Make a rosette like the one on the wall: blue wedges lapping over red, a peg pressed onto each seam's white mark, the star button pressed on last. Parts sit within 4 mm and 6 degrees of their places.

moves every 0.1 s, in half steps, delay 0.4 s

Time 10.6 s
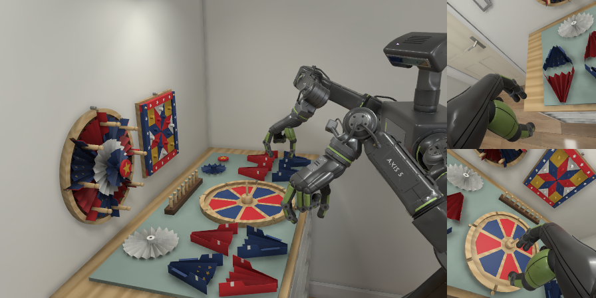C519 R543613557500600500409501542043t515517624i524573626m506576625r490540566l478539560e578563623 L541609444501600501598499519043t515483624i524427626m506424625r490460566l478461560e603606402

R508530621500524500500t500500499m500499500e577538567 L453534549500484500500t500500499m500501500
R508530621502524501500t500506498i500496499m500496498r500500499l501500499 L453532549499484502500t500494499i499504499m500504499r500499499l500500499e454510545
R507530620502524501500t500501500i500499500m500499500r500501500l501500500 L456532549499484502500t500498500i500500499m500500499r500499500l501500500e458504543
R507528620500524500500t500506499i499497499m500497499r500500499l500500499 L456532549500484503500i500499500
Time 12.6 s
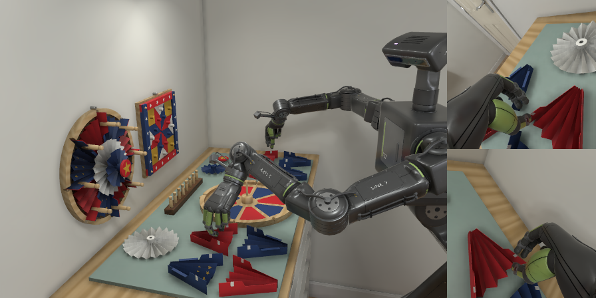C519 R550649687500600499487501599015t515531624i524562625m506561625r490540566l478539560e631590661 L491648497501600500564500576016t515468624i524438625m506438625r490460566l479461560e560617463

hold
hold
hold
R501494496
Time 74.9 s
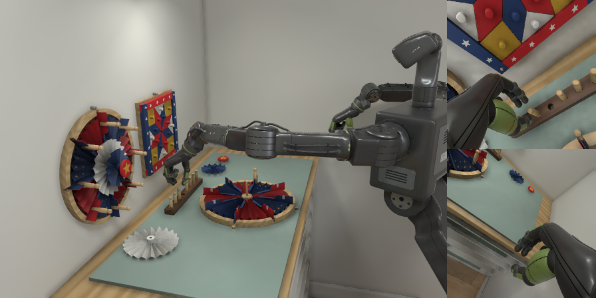C519 R620631651500600500405500530022t515528624i524566626m506565625r490540566l479539560e720587651 L455645578500600500596500471022t515472625i523435626m506435625r490460566l479461560e525587509

L501536498
L500532500
L501526498
L503520500t500493500i500506500m500505500
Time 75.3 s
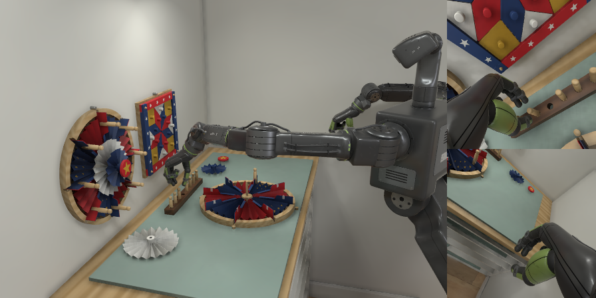C519 R621631651500600500405500530022t515528624i524566626m506565625r490540566l479539560e720587651 L455646578500600500596500471022t515472625i523435626m506435625r490460566l479461560e525587509

L502514497
L501506498t500493500i500507500m500505500
L501500498t500494500i500507500m500505500
Lt500494500i500507500m500505500
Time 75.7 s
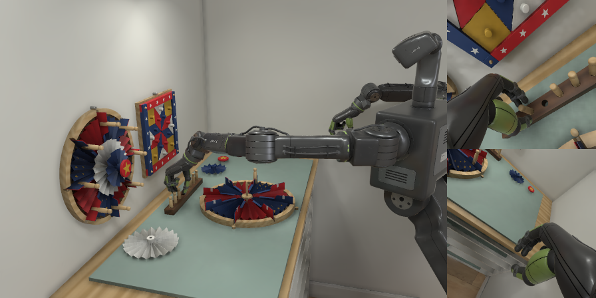C519 R620631651500600500405500530022t515528624i524566626m506565625r490540566l479539560e720587651 L455654578500600500596500471022t515472625i523435626m506435625r490460566l479461560e525591510

Lt500499499m500505500
Lt500494498i500504498m500502499
Lt501489495i499505497m499504497r500500498l500500498
Lt501482494i498506497m499505497r500500497
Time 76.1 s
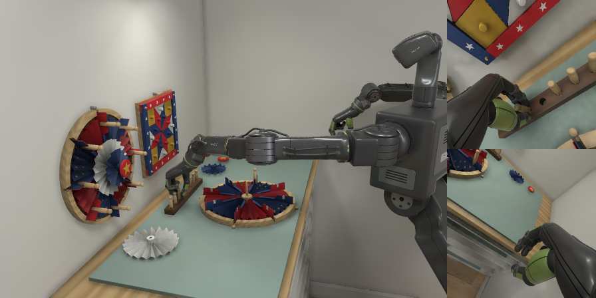C519 R621631651500600500405500530022t515528624i524566626m506565625r490540566l479539560e720587651 L455656578500600500596500471008t515464625i523442626m506441625r490460566l479461560e525592511

Lm499506497l501500497
Lt502486495i498507497r500500497
Lm500508496r500500497l501499498
Ll500500498
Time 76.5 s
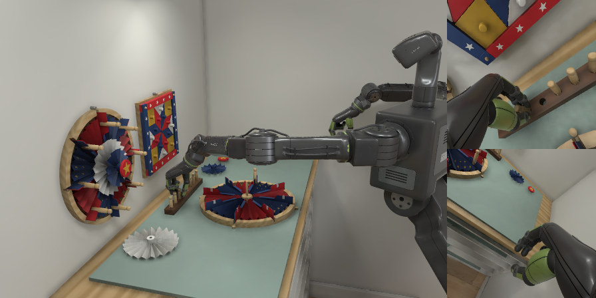C519 R620631651500600500405500530022t515528624i524566626m506565625r490540566l479539560e720587651 L455656578500600500596500471005t515464625i524445626m506442625r490460566l479461559e525592511

Lr500500497l500500498
L503496500
Lr500500497l500499498
hold
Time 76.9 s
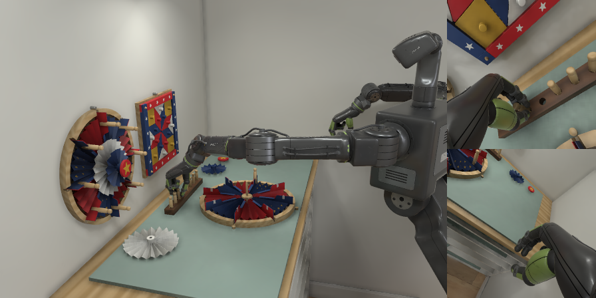C519 R621631651500600500405500530022t515528624i524566626m506565625r490540566l479539560e720587651 L455656578500600500596500471002t515461624i524446625m505442625r490460562l479460556e525592511

hold
L503470500t501487496r500499498l500499498
L507442498500504500500e500472490
L533424493500524500500e500464459
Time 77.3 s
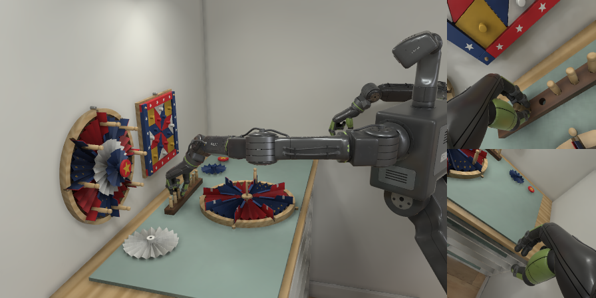C519 R621631651500600500405500530022t515528624i524566626m506565625r490540566l479539560e720587651 L455656578500600500596500471002t515461624i524446625m506442625r490460559l479460554e525592511

L564422490500546500500t501487495r499499499e505468423
L593434482500556500500e509480408
L613448480500556500500e515488407
L623464480498554499500
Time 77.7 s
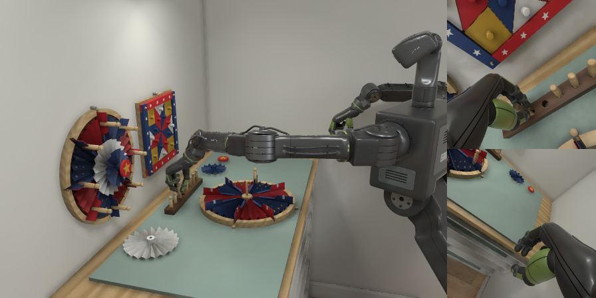C519 R620631651500600500405500530022t515528624i524566626m506565625r490540566l479539560e720587651 L456650578500600500595500470002t515461624i524446625m506442625r490459557l478459552e525589509

L625472482500552497500
L627482481500550497500
L629488480498550499500
L630492481498552499500
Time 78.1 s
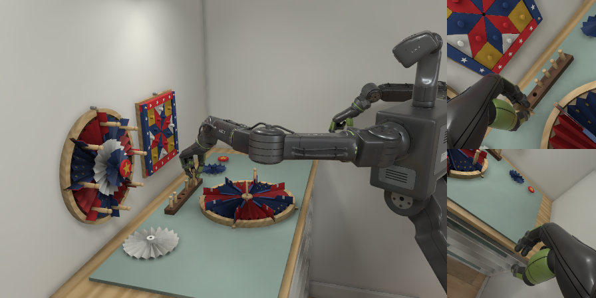C519 R621631651500600500405500530022t515528624i524566626m506565625r490540566l479539560e721587651 L474636575499600500578501437002t515461624i524446625m506442625r490458556l478459551e527584490

L629498480500552497500
L629504480500552497500
L626510480500552497500
L625520482500556497500
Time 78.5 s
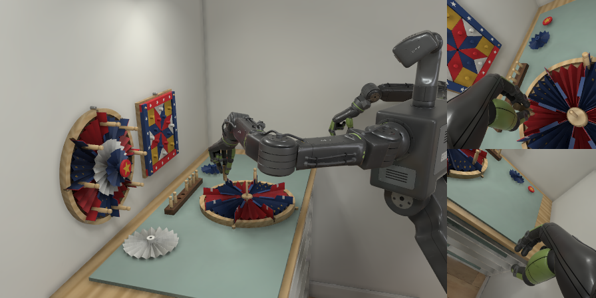C519 R620631651500600500405500530022t515528624i524566626m506565625r490540566l479539560e720587651 L501632570499600500548500412002t515461624i524446625m506442625r490458556l478459551e531585475

L616528483498558499500
L588534486498552499500
L553536491500540497500
L527522496500522497500
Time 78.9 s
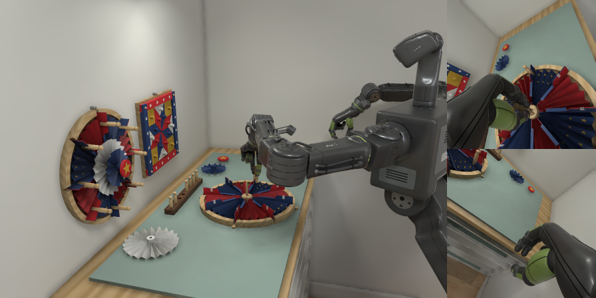C519 R621631651500600500405500530022t515528624i524566626m506565625r490540566l479539560e720587651 L529632566499600500511500401002t515461624i524446625m506442625r490458556l478459551e535588466

L510506497501508498500
hold
L501498498500500500500
L500500500
